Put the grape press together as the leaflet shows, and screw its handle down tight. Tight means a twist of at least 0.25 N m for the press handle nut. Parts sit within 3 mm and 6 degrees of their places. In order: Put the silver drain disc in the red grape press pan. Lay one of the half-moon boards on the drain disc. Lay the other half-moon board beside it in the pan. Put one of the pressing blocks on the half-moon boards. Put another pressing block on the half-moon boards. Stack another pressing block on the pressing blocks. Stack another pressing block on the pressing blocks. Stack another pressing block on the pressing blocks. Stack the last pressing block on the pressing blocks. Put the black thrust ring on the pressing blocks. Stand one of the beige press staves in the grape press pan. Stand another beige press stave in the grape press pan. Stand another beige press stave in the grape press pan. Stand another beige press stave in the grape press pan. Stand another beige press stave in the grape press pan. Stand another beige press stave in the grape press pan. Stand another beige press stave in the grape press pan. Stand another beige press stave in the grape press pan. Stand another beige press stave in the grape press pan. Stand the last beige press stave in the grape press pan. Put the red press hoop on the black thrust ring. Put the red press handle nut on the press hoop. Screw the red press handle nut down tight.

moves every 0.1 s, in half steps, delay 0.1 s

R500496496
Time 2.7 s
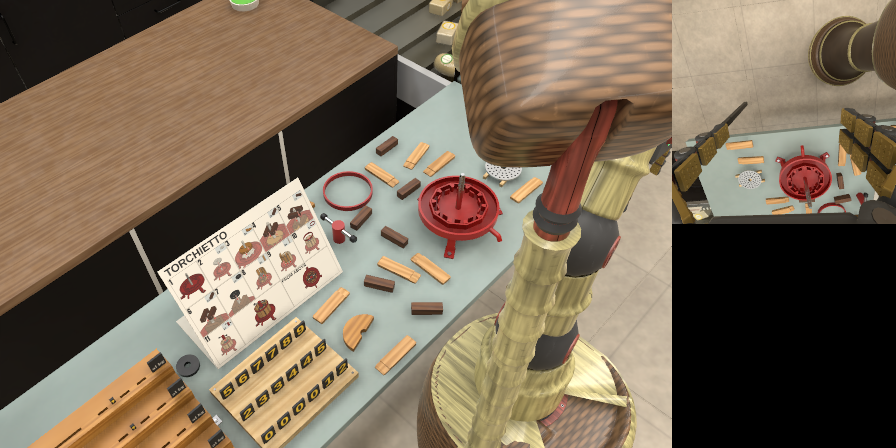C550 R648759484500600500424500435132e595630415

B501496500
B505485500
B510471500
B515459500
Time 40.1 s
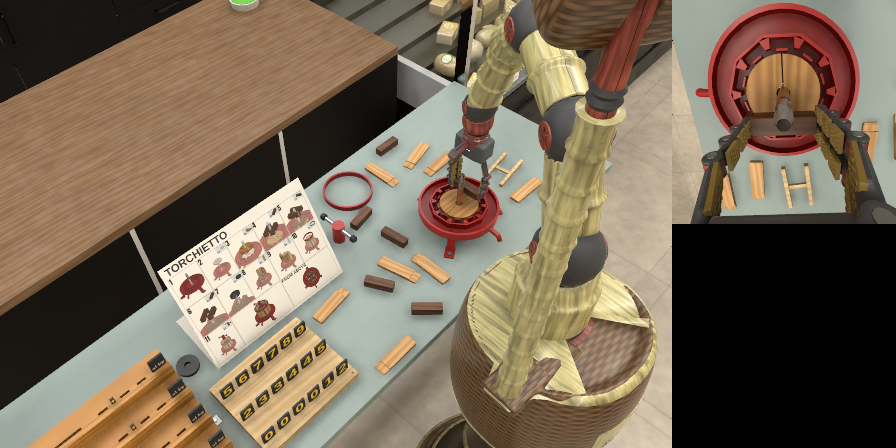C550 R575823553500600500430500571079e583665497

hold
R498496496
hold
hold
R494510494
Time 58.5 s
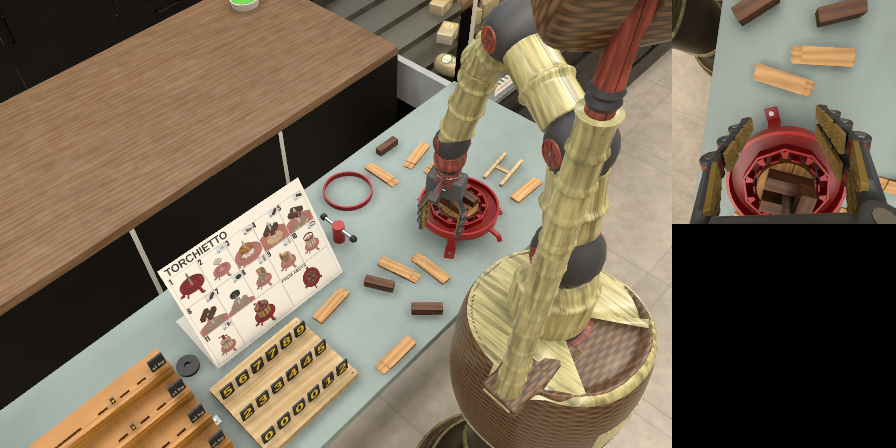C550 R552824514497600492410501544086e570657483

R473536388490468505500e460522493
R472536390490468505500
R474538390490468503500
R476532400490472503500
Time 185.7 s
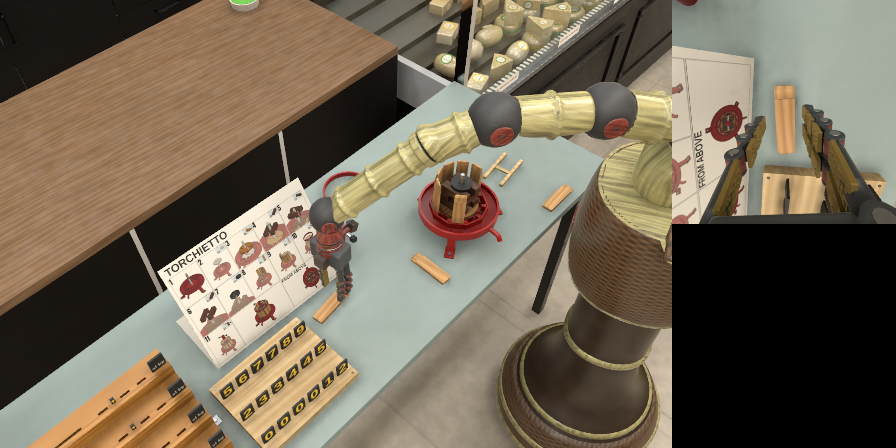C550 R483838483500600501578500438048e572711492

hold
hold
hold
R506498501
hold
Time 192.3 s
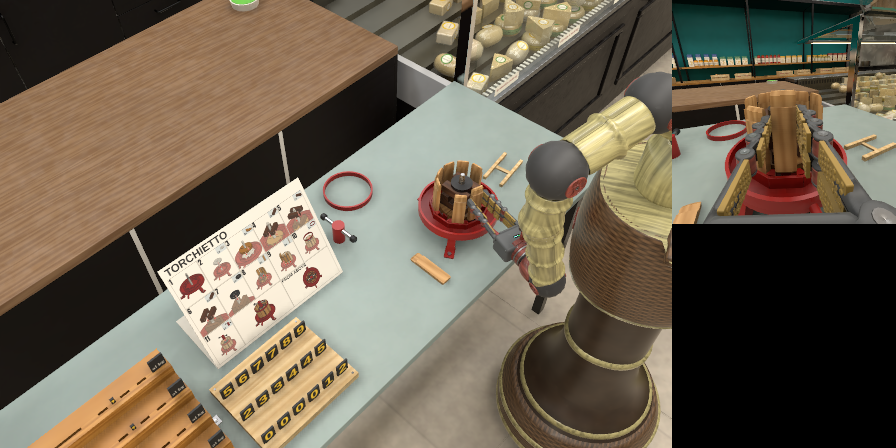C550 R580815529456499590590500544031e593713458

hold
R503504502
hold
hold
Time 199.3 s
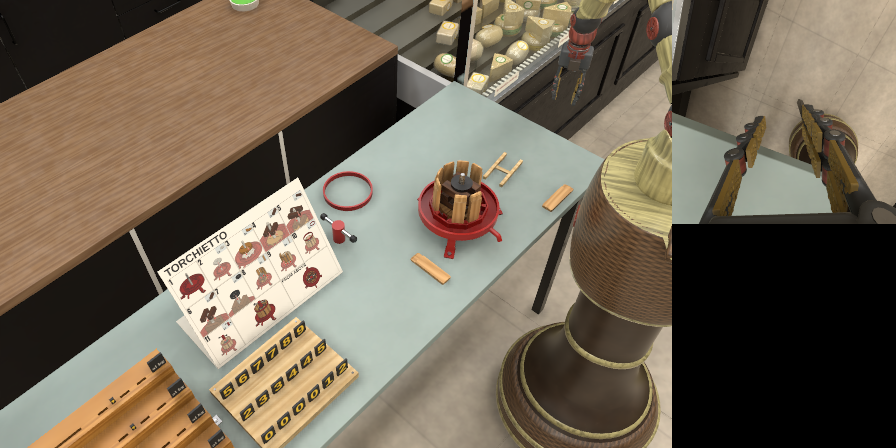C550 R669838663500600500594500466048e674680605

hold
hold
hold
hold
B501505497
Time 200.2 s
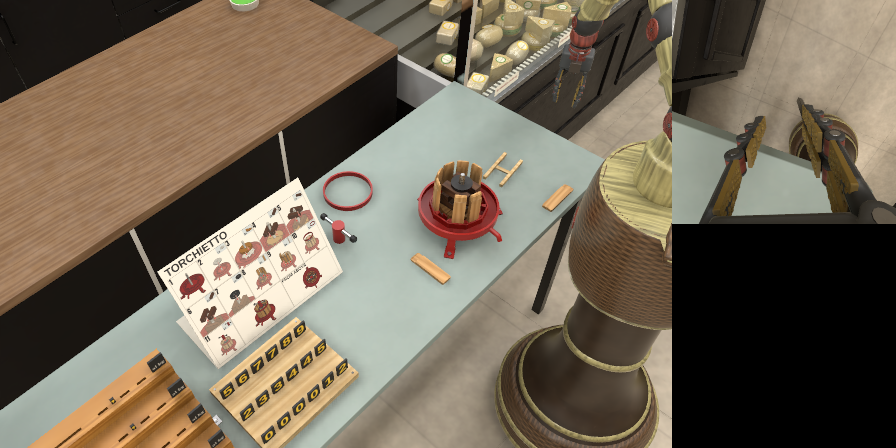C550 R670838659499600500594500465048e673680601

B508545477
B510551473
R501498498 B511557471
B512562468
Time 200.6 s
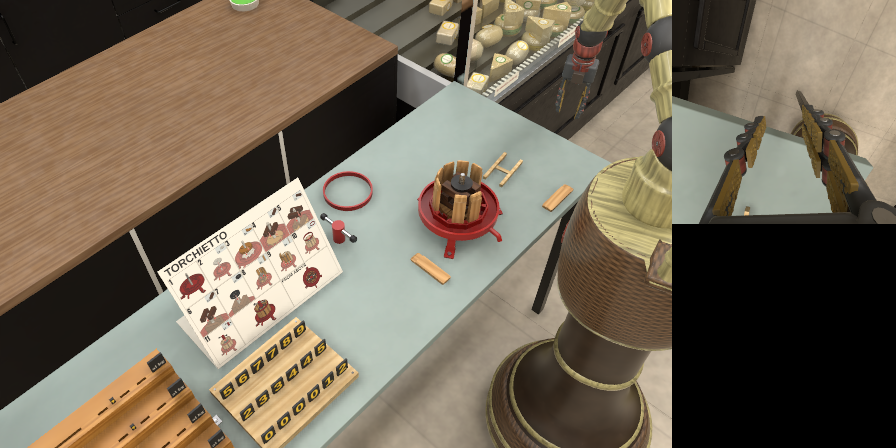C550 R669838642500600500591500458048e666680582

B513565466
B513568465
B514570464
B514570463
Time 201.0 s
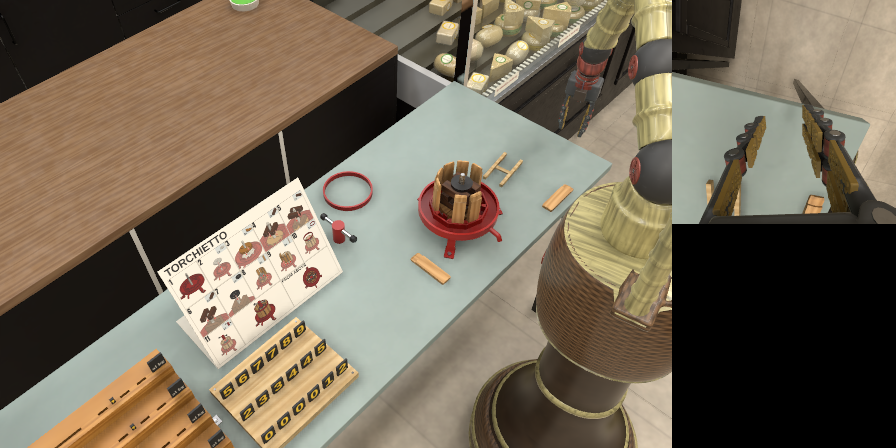C550 R666838623500600500586500450048e660680566

B514570463
B513568465
B513566466
B512562468
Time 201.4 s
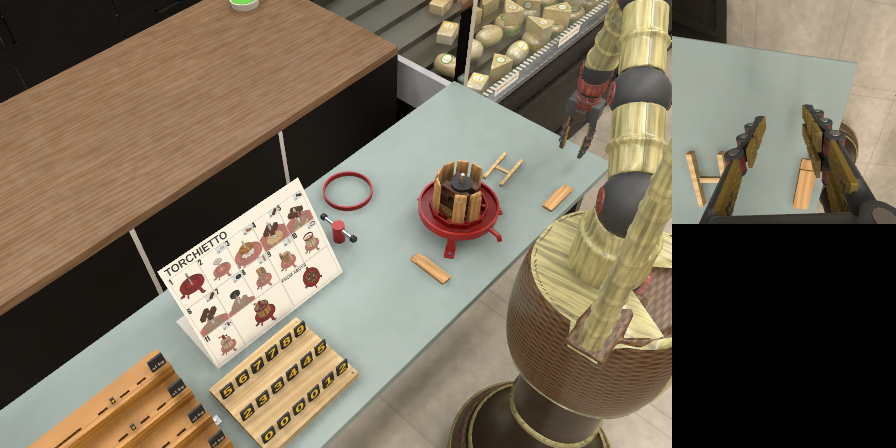C550 R661838600500600500580500441048e649680545

B511558470
B510553473
B509546476
B507539479
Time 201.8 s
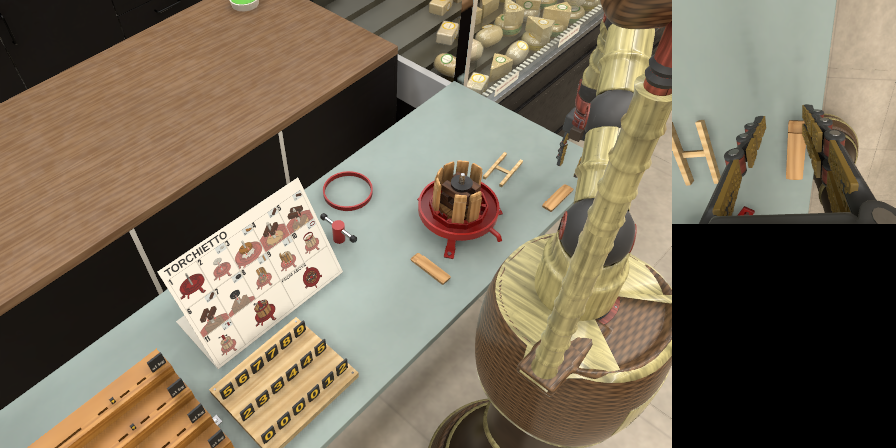C550 R655838582500600500575501434048e638681527

B506532483
B504524488
B503515492
hold
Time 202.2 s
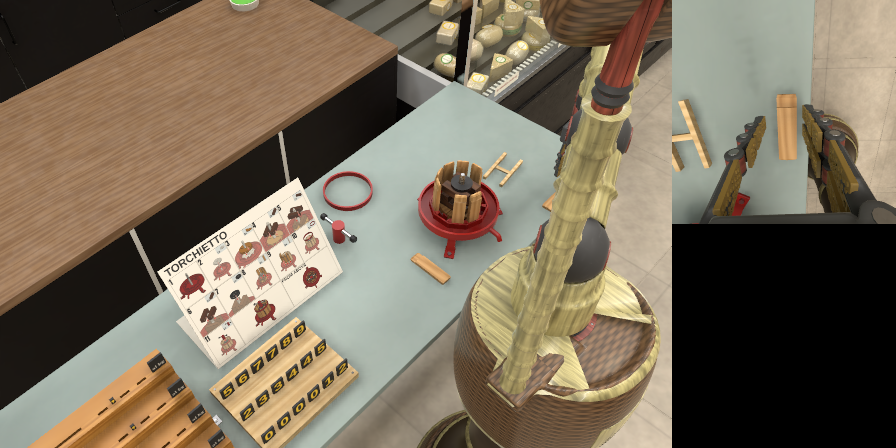C550 R650838572500600500571500430048e631681518

hold
hold
hold
hold
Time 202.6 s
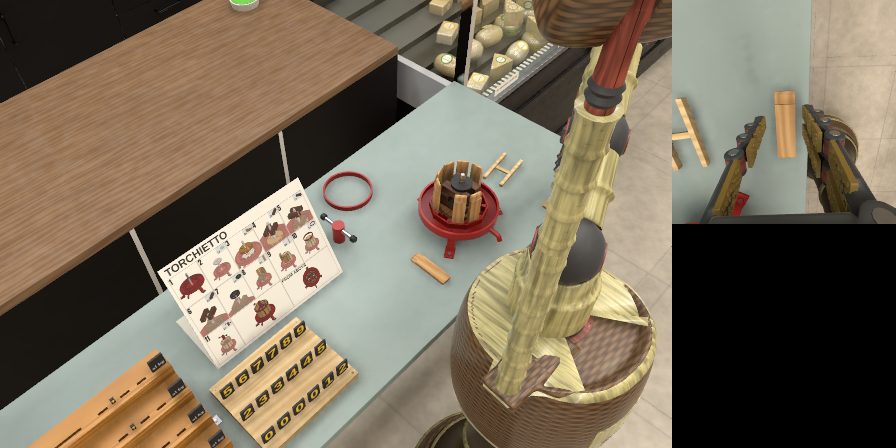C550 R651839571500600500571500429048e630681517

R493512489
R491530485
R493540487500502500500
R496536494500502498473
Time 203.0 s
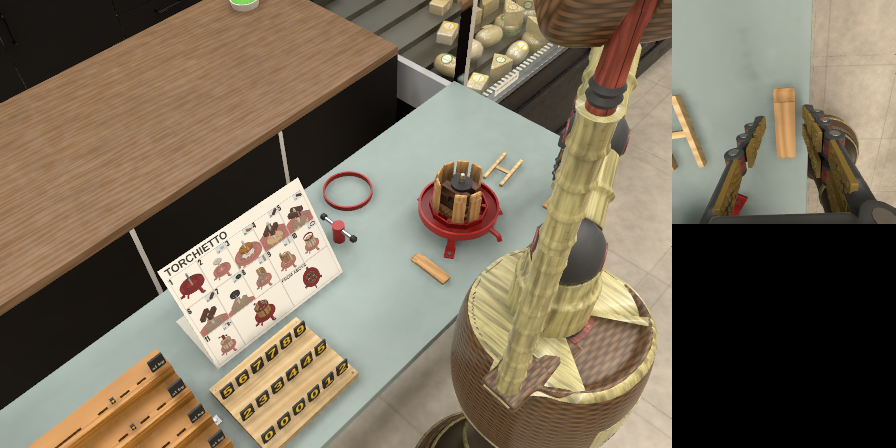C550 R649842570500600500571500429048e630682518

R498530494
R500520496
R500510496
hold
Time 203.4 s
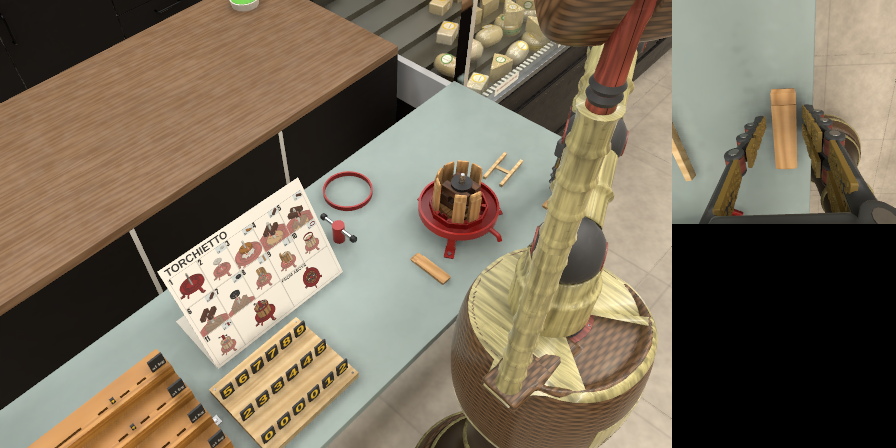C550 R649849569501600500570500429045e630688521

hold
hold
hold
hold
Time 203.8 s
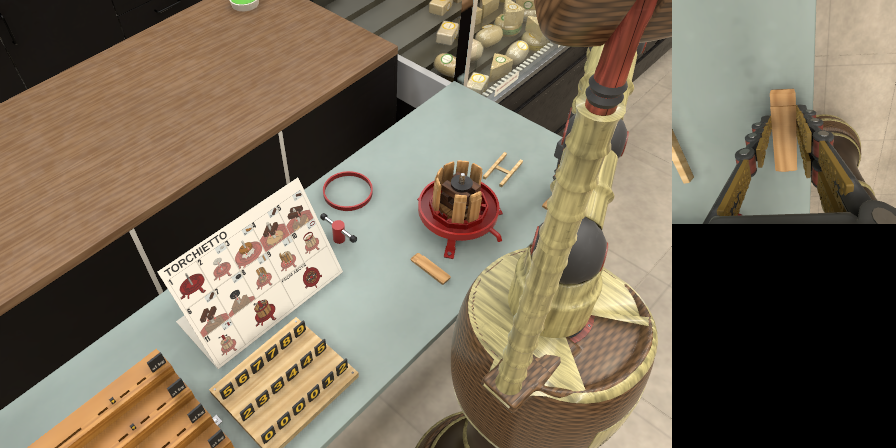C550 R649850569501600500570500429031e630688521

hold
R500494496
hold
hold
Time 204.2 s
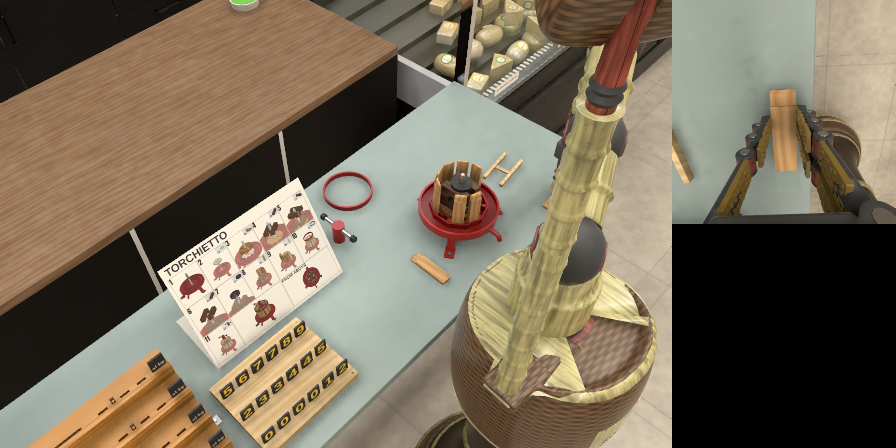C550 R649849569501600500570500429031e630688521

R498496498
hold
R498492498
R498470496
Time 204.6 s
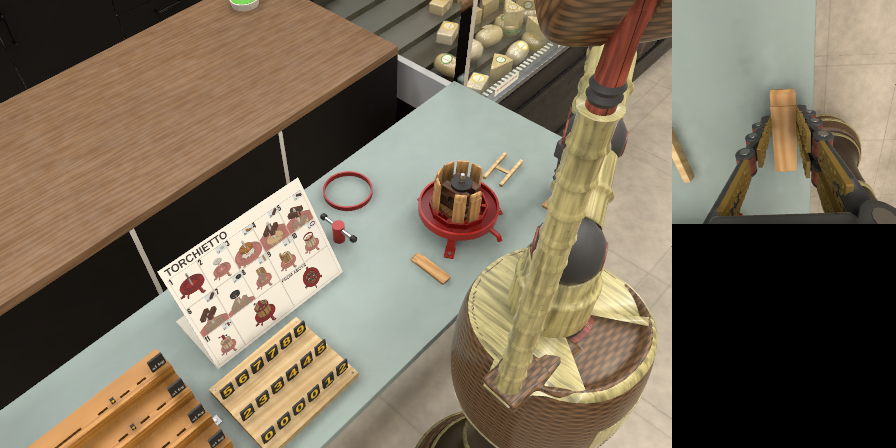C550 R649849569501600500570500429031e630688521

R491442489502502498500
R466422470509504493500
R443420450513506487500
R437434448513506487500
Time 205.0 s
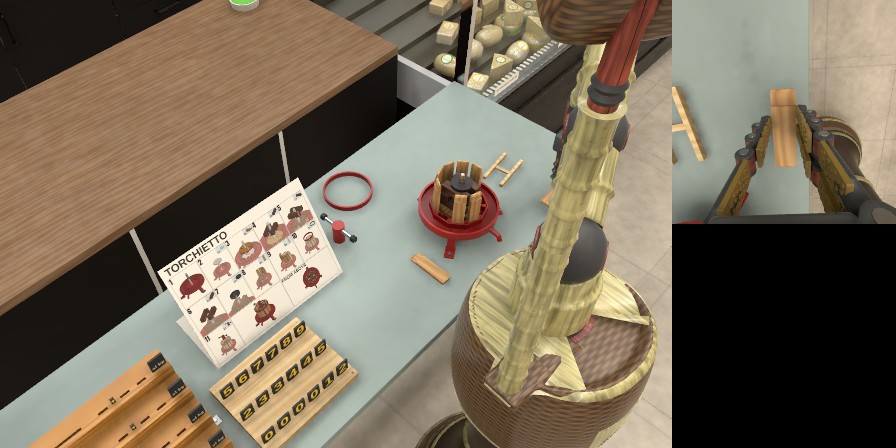C550 R644838565505600505569500427032e627677517

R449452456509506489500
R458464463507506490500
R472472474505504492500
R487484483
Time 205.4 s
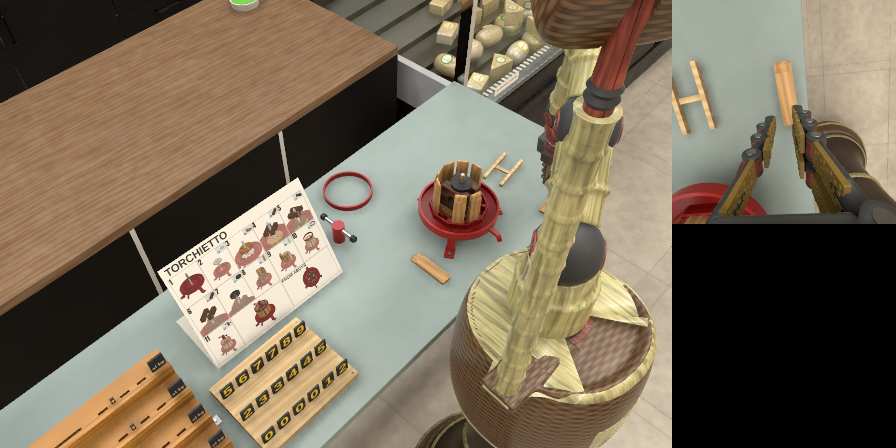C550 R633827557513598512566500425021e615663510

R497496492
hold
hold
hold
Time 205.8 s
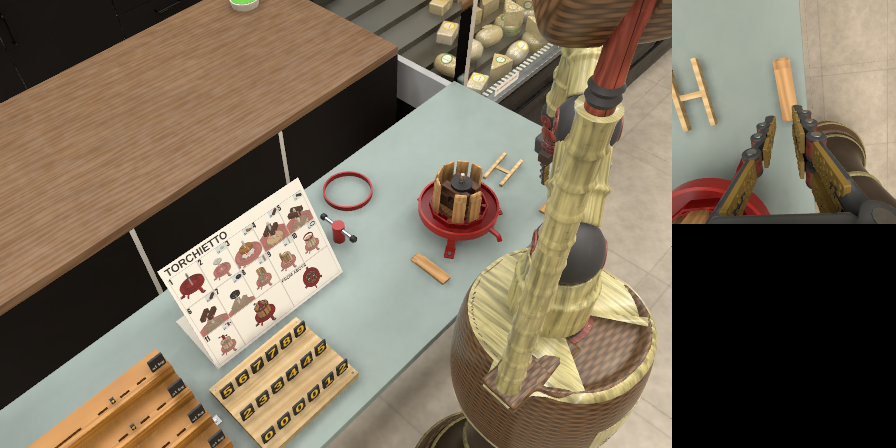C550 R632827556514598512566499424021e613661509

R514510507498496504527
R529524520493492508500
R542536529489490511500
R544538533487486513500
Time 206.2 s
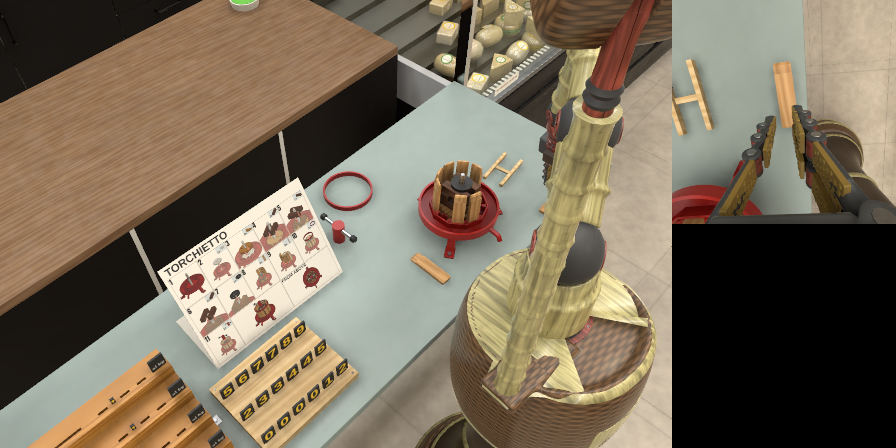C550 R636831559510599509568499427022e617665511

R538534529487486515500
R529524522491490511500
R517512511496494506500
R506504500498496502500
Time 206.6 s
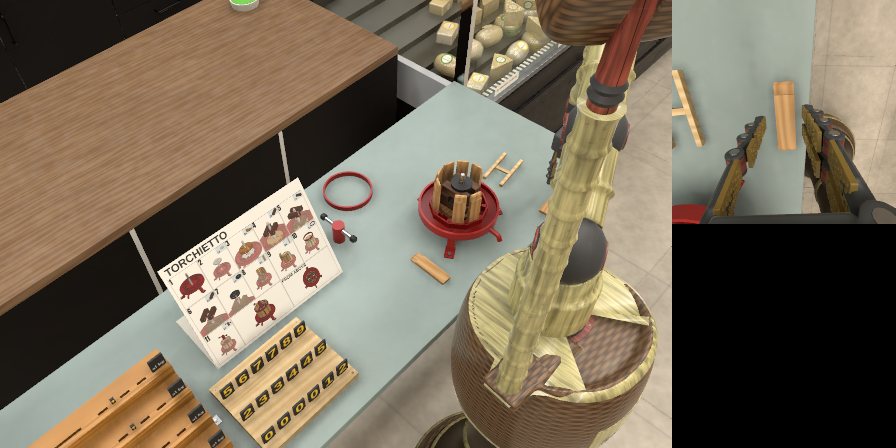C550 R644838565500600500574500433048e626676516

hold
hold
hold
hold
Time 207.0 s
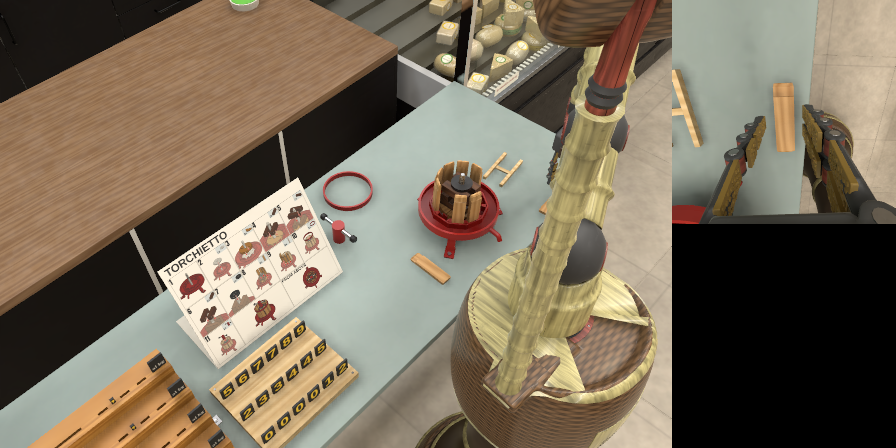C550 R644838565500600500575500434048e627677517

hold
R502498498
hold
hold
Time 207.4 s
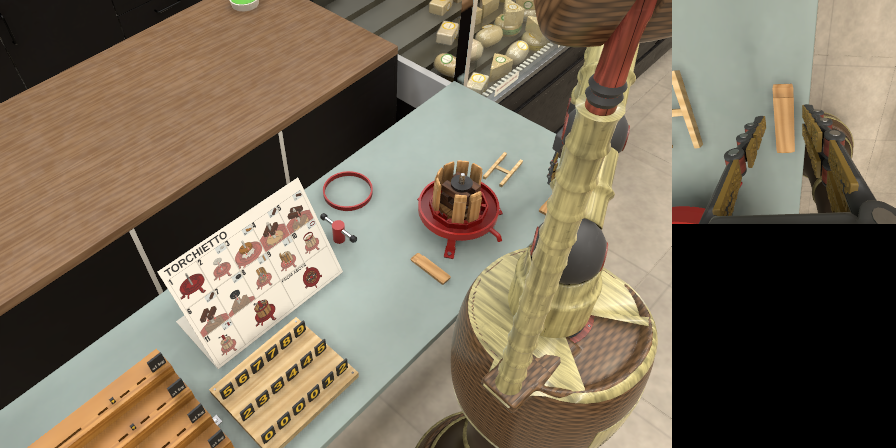C550 R645839565500600500575500434048e627678517

hold
R500514498
R500530498
R500538496
R500532500502500500473
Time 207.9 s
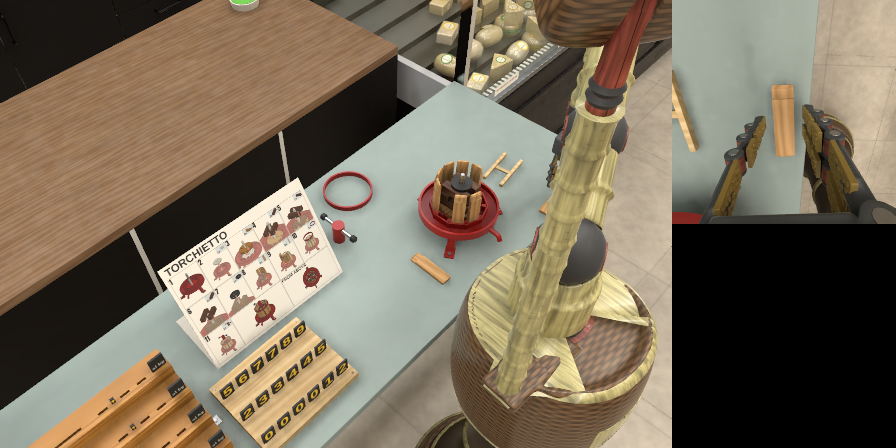C550 R645842565500600499575500434048e628681518

R500528498
R500520498
hold
hold
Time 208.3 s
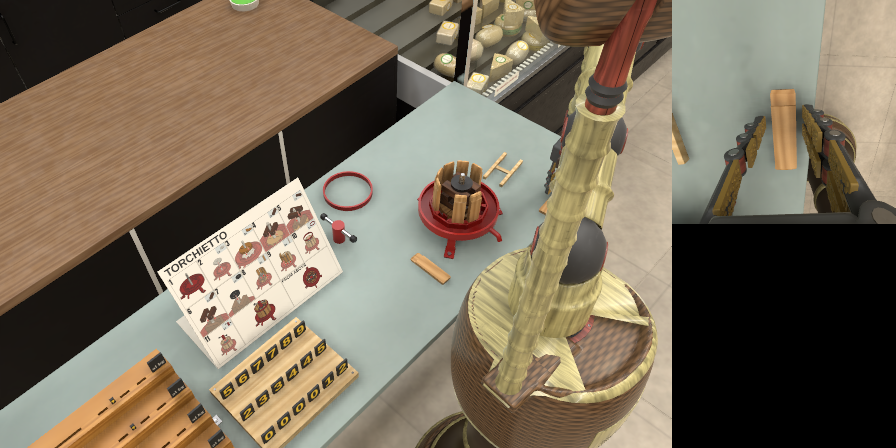C550 R645849566500600500575500434048e629686521

R500496498
hold
hold
hold
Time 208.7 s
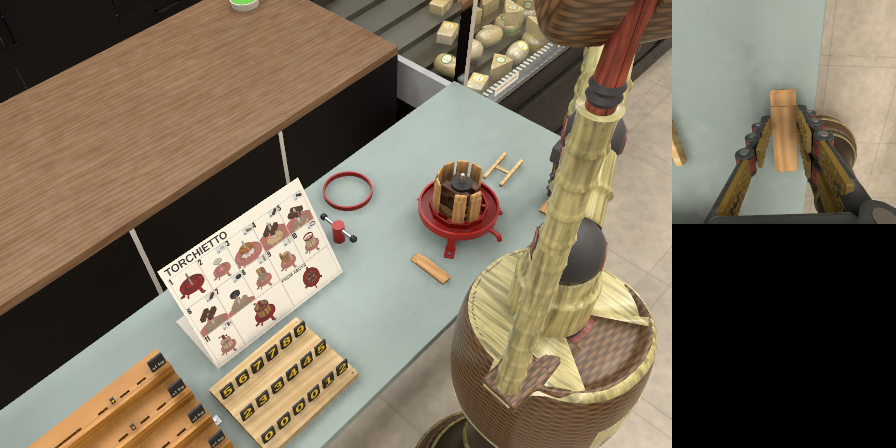C550 R645850566500600500575500434032e629686521

hold
hold
R498470496
R493442491502502498500
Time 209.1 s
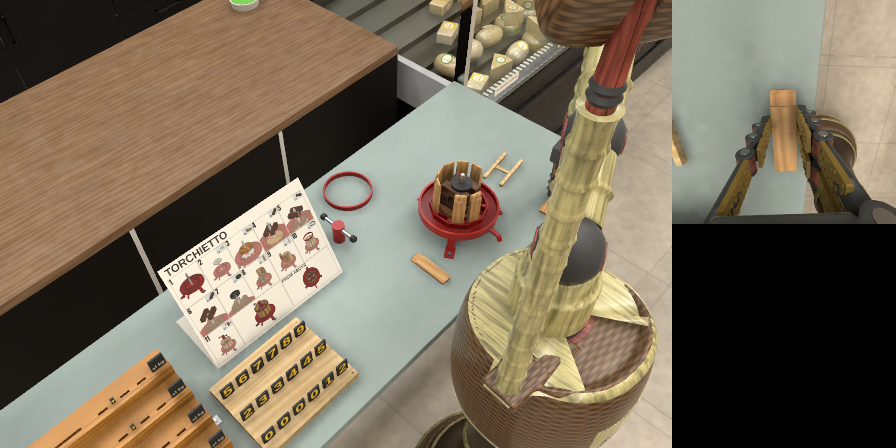C550 R645850566500600500575500434031e629686521

R477414480511504491500
R462408465515508485500
R460420463515508485500
R466444470511506489500
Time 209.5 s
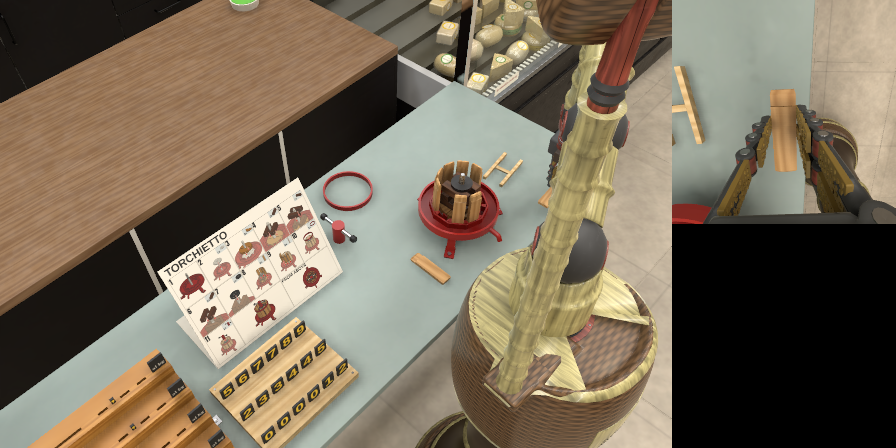C550 R641835562506600507573500431031e622670514

R472460472509506491500
R472460476509506491500
R468460470509506489500
R462460465511506489500
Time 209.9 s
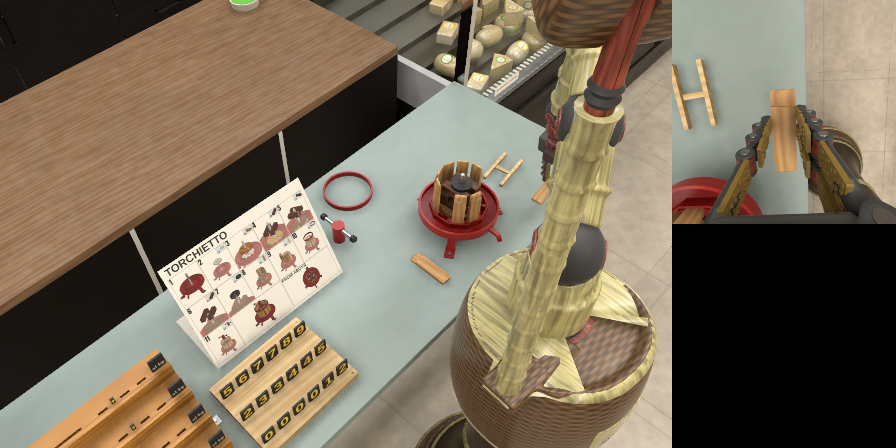C550 R634825557515598514570500428031e614660507

R459462461511506489500
R459462461511506489500
R449462454511506487500
R432456443515508483500e426474439
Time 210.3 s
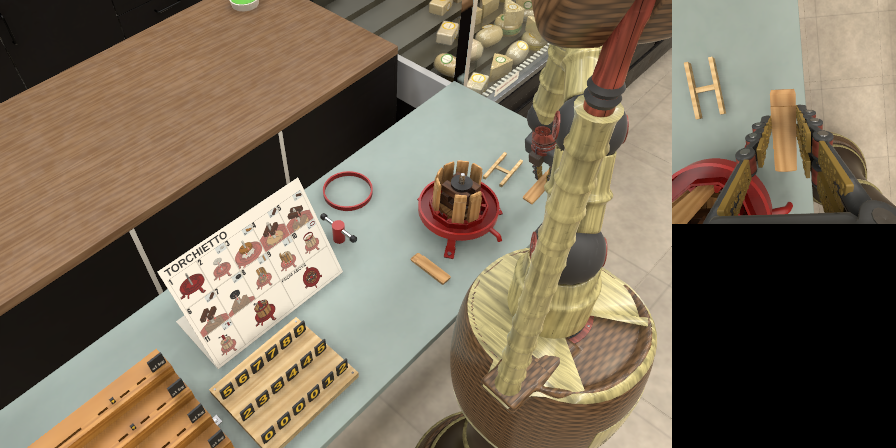C550 R625816550524595521567500426031e603654496

R414452434517508479500
R404456431520506477500
R402464433520502477500
R402474435520500477500
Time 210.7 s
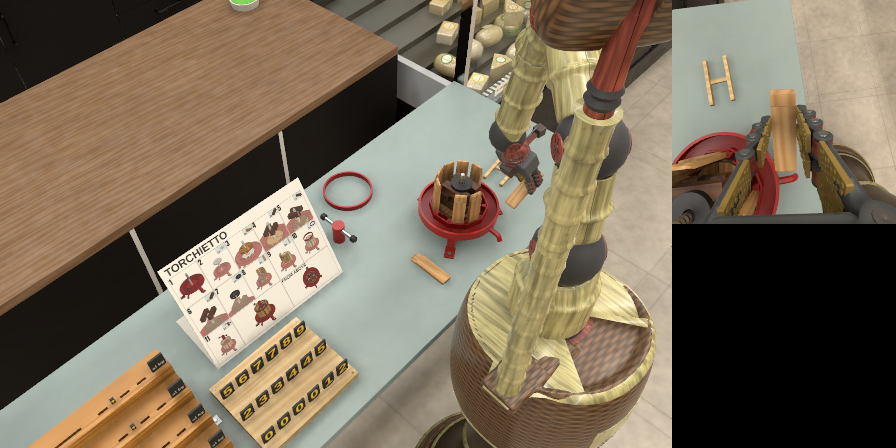C550 R608807538539587532563500422031e586648481

R404480441520498477500
R403486449520496475500
R403492453522496475500
R401498459524494472500
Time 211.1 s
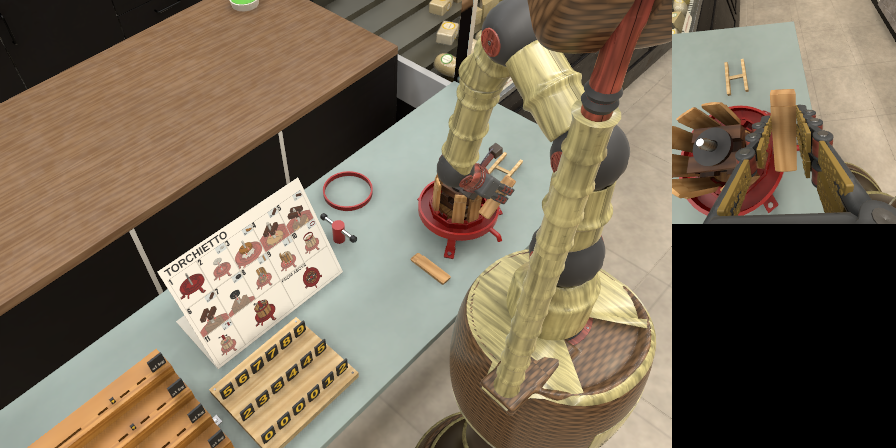C550 R587802526553572545565500424031e564651472

R400504463526492470500
R399514479532490464500
R400524497541490459500
R416534520543492457500
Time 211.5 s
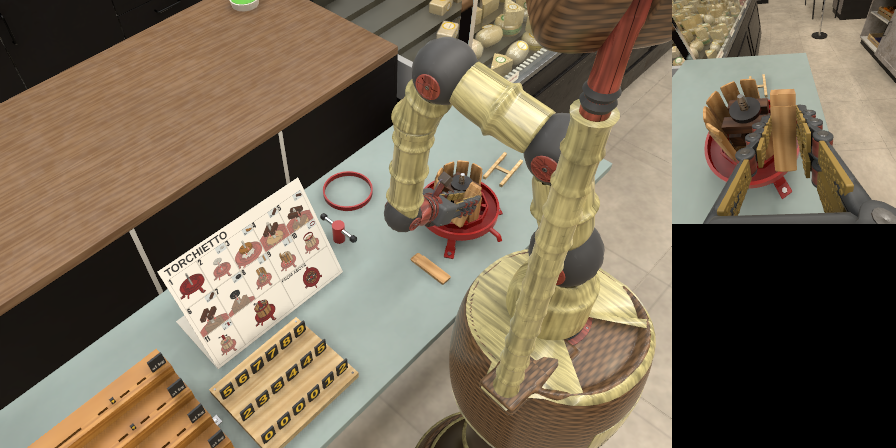C550 R565803520564547561569500428031e535667467

R451544545541498459500
R484544555534502466500
R505536546522502477500
R512520529511502489500
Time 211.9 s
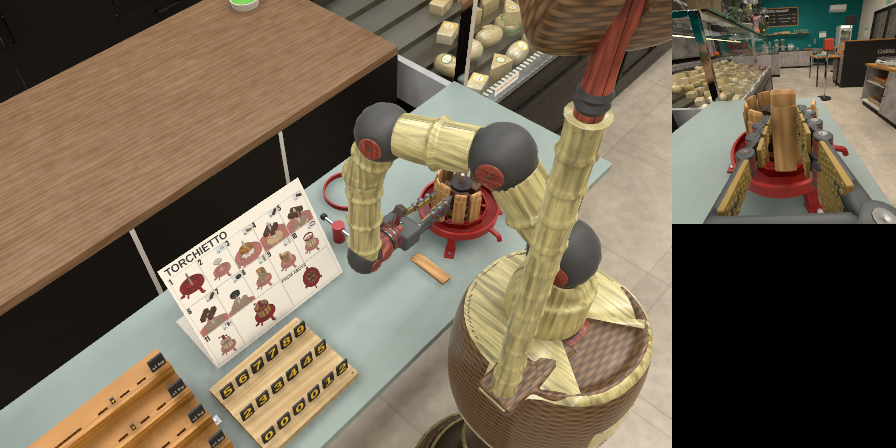C550 R551811528571507570570500429031e515702472

R511508511
Re544524477
R502500498500500500500
hold
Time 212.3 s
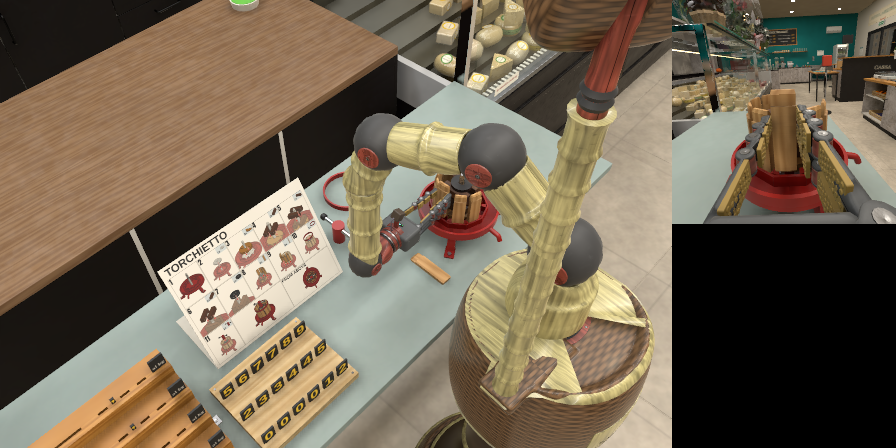C550 R553814531571500570570500429031e514710476

R508502503
R516504503
R520506503500502498500
R512508501
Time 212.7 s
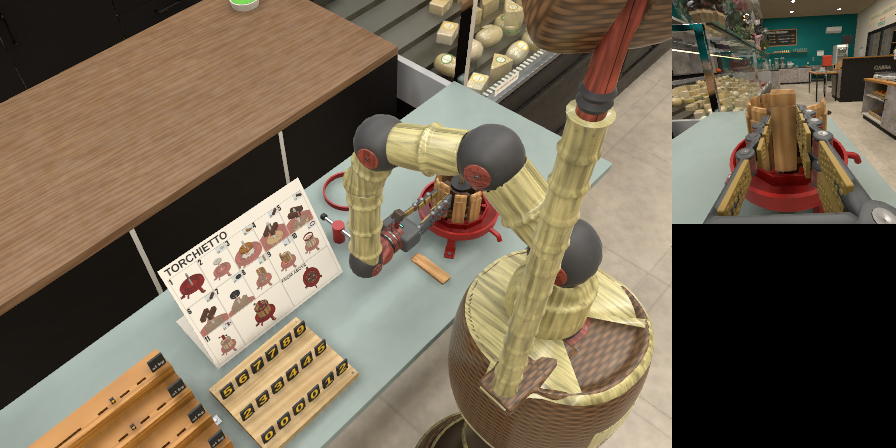C550 R554815532572500570570500428031e514711476

R504510500500500500500
R502514498
R502512498
hold
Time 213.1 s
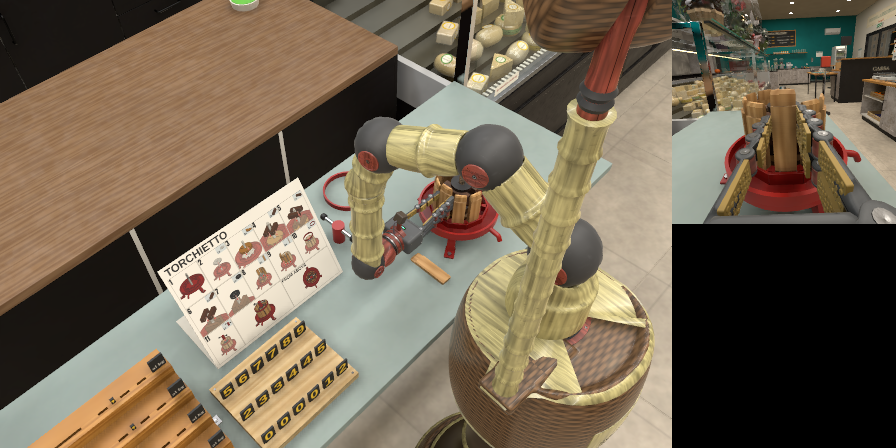C550 R555818532572499570570500428031e514715477

R504500500
hold
hold
hold
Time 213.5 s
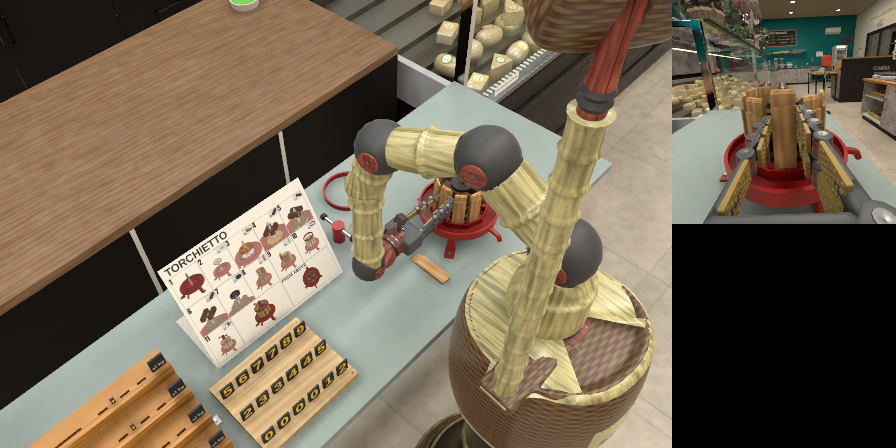C550 R555819532572499570570500428031e514715478

hold
R504498500
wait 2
R504510500
R504520500500500500510
R504516500500500500504
hold
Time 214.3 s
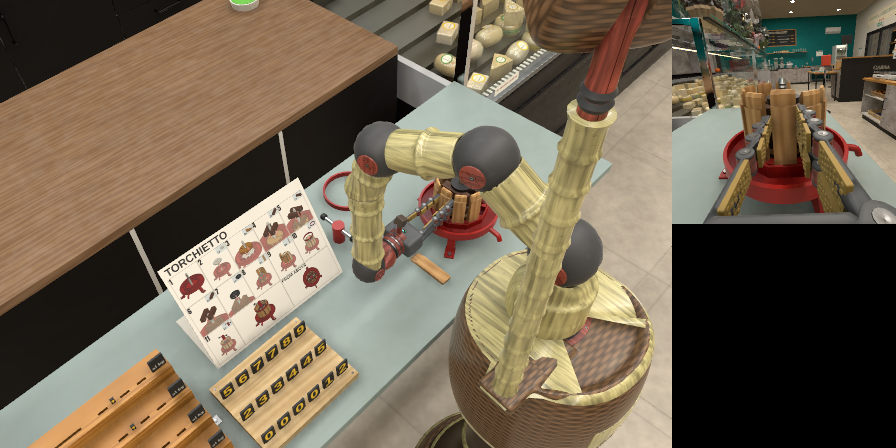C550 R555821532572499570570500428031e514718478

hold
hold
hold
hold
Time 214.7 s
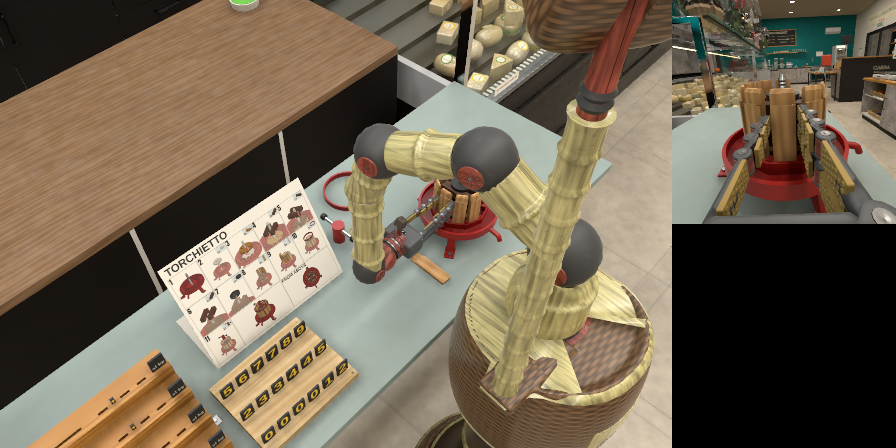C550 R555822532572499570570499428035e514718478

hold
hold
hold
hold
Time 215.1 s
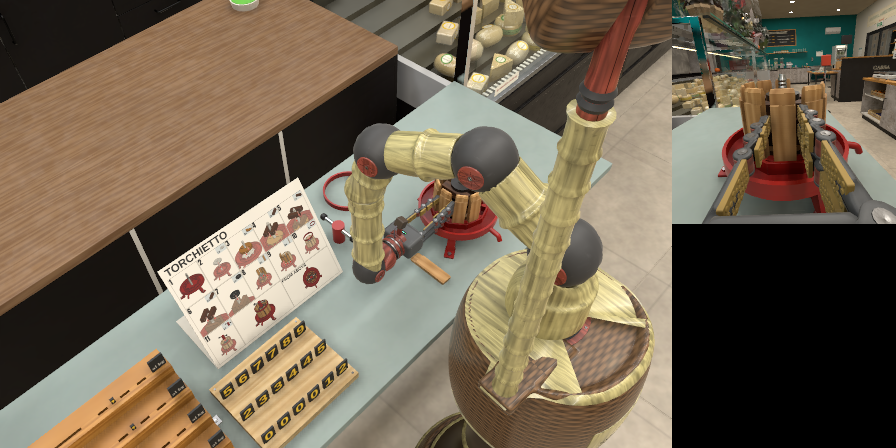C550 R555822532572499570570500428035e514718478

hold
hold
hold
hold
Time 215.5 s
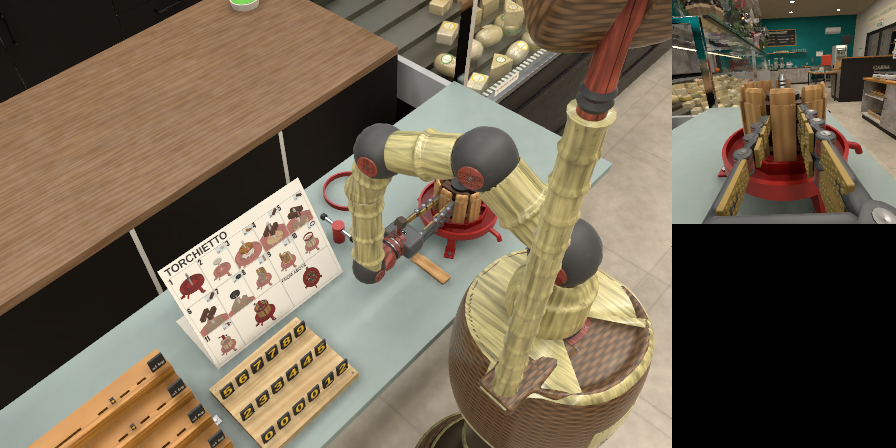C550 R555822532572499570570500428035e514718478

hold
hold
hold
hold
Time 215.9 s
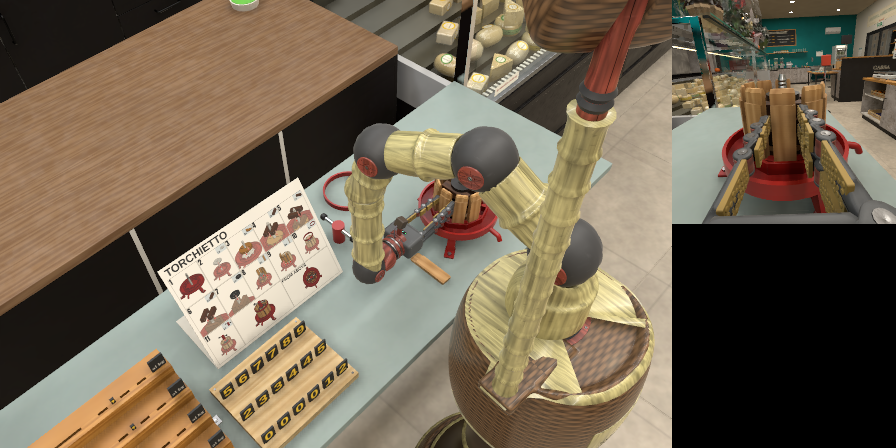C550 R555822532572499570570500428035e514718478

hold
hold
hold
hold
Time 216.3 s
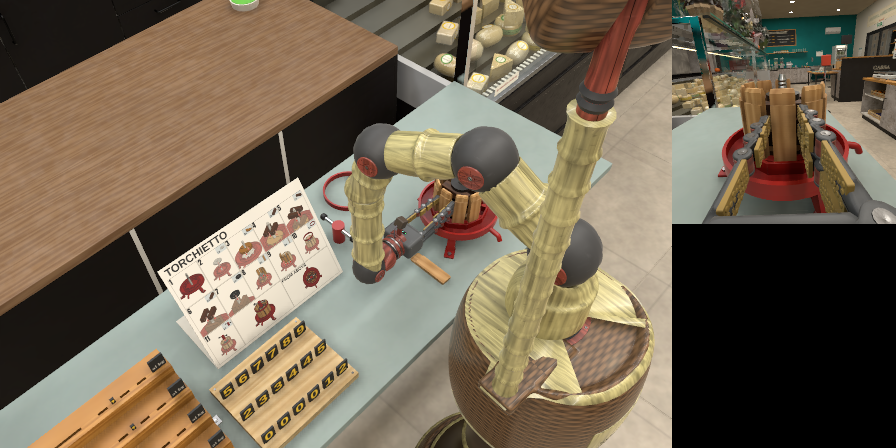C550 R555822532572499570570500428035e514718478

hold
hold
hold
hold
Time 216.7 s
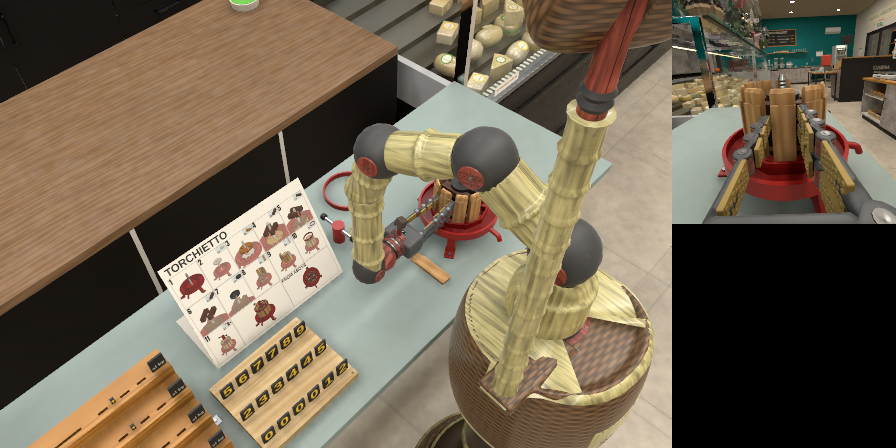C550 R555822532572499570570500428035e514718478

hold
hold
hold
hold
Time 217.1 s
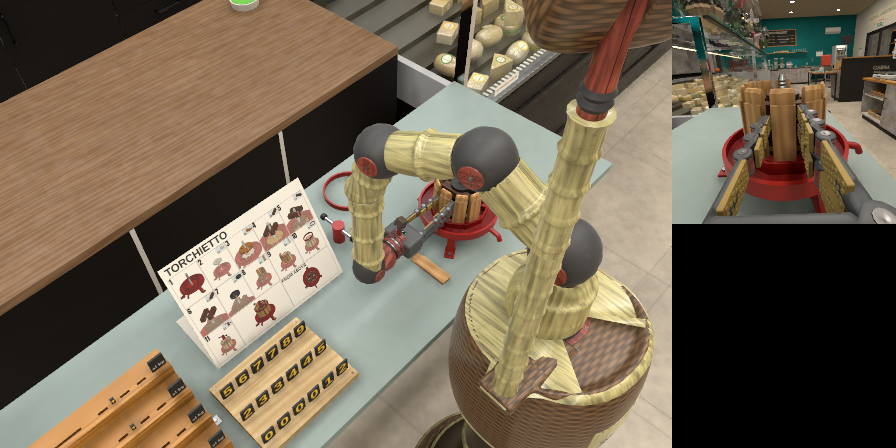C550 R555822532572499570570500428035e514718478

R483498481
R466494466498502502513
R455478477485518517500
R454462499472536534500
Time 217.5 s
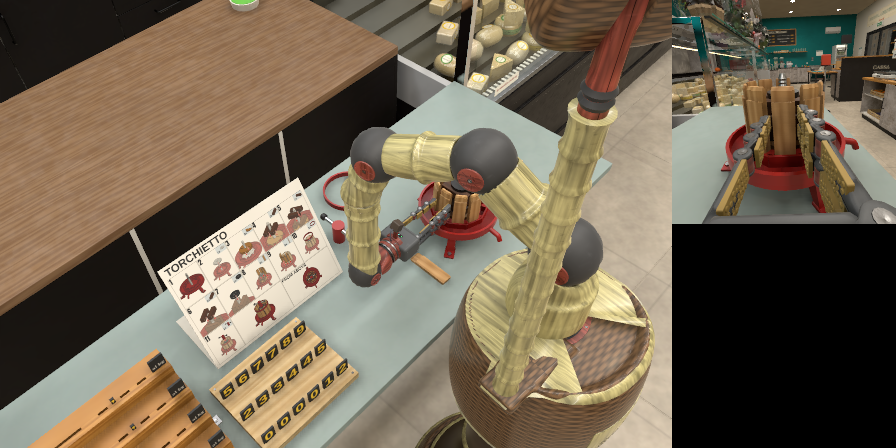C550 R551822529572500569569499428035e511717474

R444454522469550548500
R436458532470558552500
R419466537478564553500
R407474536485568549500
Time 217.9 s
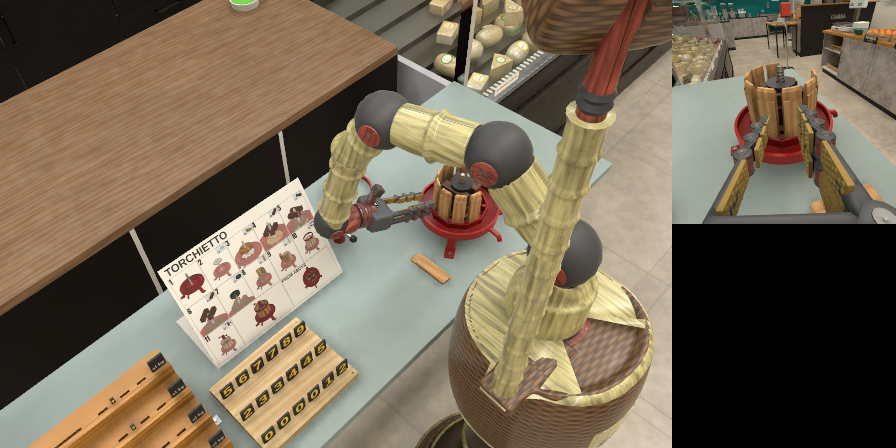C550 R539814531585535540543500410035e516694478

R398484533491572547500
R390492531497574546500
R386500528503574540500
R384506524510576537500
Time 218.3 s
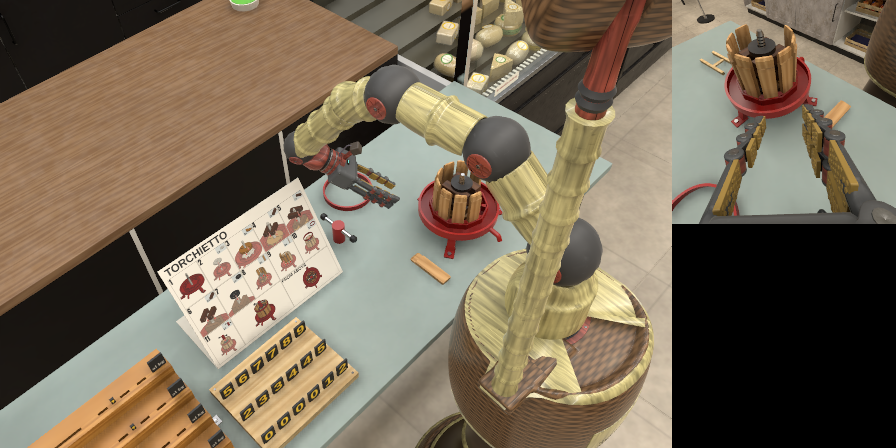C550 R517811538576565494492500400048e521693490

R381512516514578533500
R379518512516580531500
R377524506518580527500
R380528502520580523500
